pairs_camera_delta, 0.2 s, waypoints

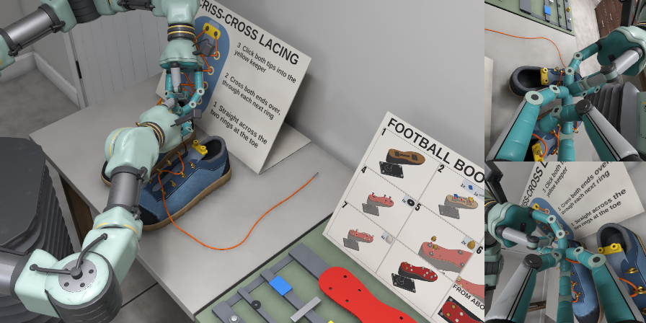R -136 -96 1260, 25 -32 91, -6 94 35, 0, tips 0 -6 146, 8 4 147, -7 4 146. L -132 -112 1278, 1 100 -8, -25 -7 -96, 10, tips 0 -28 102, 6 1 144, -5 1 143. Base. Camera 1000, 0 -72 -70

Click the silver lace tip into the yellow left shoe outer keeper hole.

R: position x=+0 y=+2 z=+2 rotation rx=-0.2 ry=-0.4 rz=+0.4 grip=+4 thumb thumb_x=+0 thumb_y=+16 thumb_z=-10 index index_x=-16 index_y=-8 index_z=-10 middle middle_x=+16 middle_y=-9 middle_z=-10 | L: position x=-1 y=+0 z=-4 rotation rx=-0.1 ry=+0.2 rz=+0.0 grip=+16 thumb thumb_x=+0 thumb_y=+0 thumb_z=-1 index index_x=+11 index_y=-6 index_z=+3 middle middle_x=-11 middle_y=-6 middle_z=+3 | base forward=+0 left=+0 turn_left=+0.0
